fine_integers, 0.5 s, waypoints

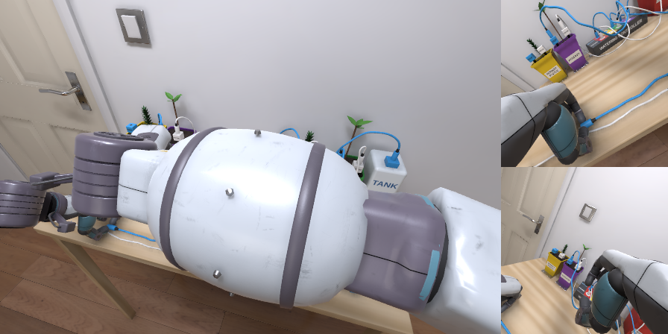R 680 -3 236, 32 19 -93, 90 25 36, 13, tips 24 35 133, 26 82 135, 9 54 93. L 644 194 1, 0 0 -100, -100 0 0, 1, tips 24 -41 133, 27 -70 136, 8 -54 93. Base. Camera 357 -289 578, 74 18 -65, 25 -97 2
67950,-269,23553,17689,23650,5314,1319,2392,3461,13305,2598,8204,13471,861,5436,9261,64442,19418,141,22141,-22251,2,95,2409,-4093,13336,2699,-7038,13614,824,-5419,9314,0,0,0

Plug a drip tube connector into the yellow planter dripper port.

66437,4008,23180,19295,24659,6688,1336,2431,3419,13305,2600,8208,13466,862,5439,9273,64552,19066,3768,21458,-22034,-221,0,2621,-5906,12488,3027,-5311,12624,926,-5351,8588,11,-11,-2
